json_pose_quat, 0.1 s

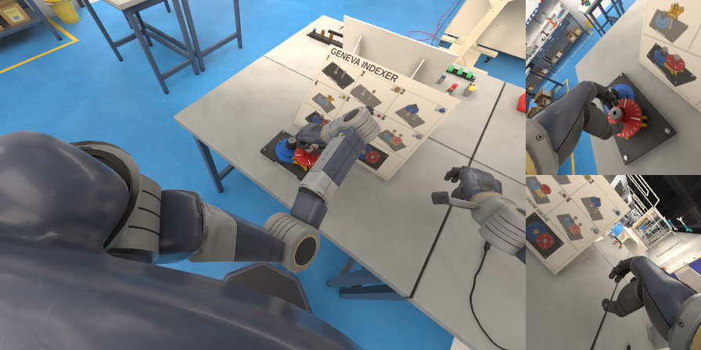R 550 -328 136, 34 -9 -94, 94 2 34, 43, tips 15 18 124, 24 76 125, 6 76 125, -10 40 66, -22 39 60. L 550 71 94, 0 0 -100, -38 -92 0, 33, tips 15 -23 125, 24 -71 125, 7 -70 126, -10 -40 66, -22 -38 59. Camera 94 26 661, 45 22 -87, 43 -90 0
{"right": {"position": [0.550, -0.328, 0.136], "rotation": [0.154, 0.695, 0.697, 0.091], "gripper": 0.043, "thumb": [0.015, 0.018, 0.124], "index": [0.024, 0.076, 0.125], "middle": [0.006, 0.076, 0.125], "ring": [-0.010, 0.040, 0.066], "little": [-0.022, 0.039, 0.060]}, "left": {"position": [0.550, 0.071, 0.094], "rotation": [0.001, 0.981, -0.194, 0.000], "gripper": 0.033, "thumb": [0.015, -0.023, 0.125], "index": [0.024, -0.071, 0.125], "middle": [0.007, -0.070, 0.126], "ring": [-0.010, -0.040, 0.066], "little": [-0.022, -0.038, 0.059]}}

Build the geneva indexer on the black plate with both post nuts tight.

{"right": {"thumb": [0.016, 0.019, 0.124], "little": [-0.021, 0.039, 0.060]}, "left": {"position": [0.550, 0.071, 0.096], "rotation": [0.002, 1.000, 0.007, -0.002], "gripper": 0.032, "index": [0.024, -0.070, 0.126], "ring": [-0.010, -0.040, 0.065], "little": [-0.021, -0.038, 0.059]}}
